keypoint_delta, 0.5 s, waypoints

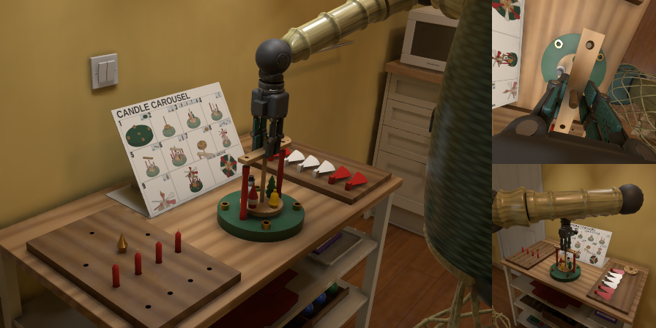R 84 538 1302, 0 100 0, 77 0 -64, 30. Base. Camera 752, 2 41 91, 100 -6 0

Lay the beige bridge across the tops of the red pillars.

R501525501522500481477500518
